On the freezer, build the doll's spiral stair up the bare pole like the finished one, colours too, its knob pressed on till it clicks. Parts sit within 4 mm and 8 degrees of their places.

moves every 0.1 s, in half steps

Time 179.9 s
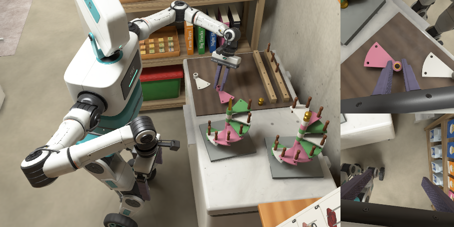C549 R473754395500600500475500403128e402701376 L542803546478590463414500551023e498739617

L503460474500476500500
L504454457500462500500
L507444446500450500500
L509436439498442501500
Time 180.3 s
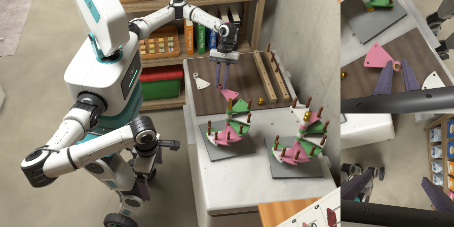C549 R473754395500600500475500403128e402701376 L543792536491590458402500522023e497736618

L509432439498438501500
L508432441498436501500
L507430444498436501500e516468485
Re500498500 L505428446500438500500e524462474
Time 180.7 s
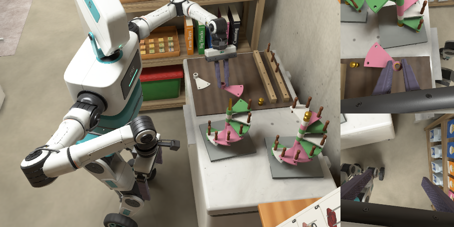C549 R473753395500600500475500403128e402700376 L545776524511590458403500475023e499731616

L506426448500438500500e529460465
L504428449498436501500
L504426449498436501500
L502428448500438500500
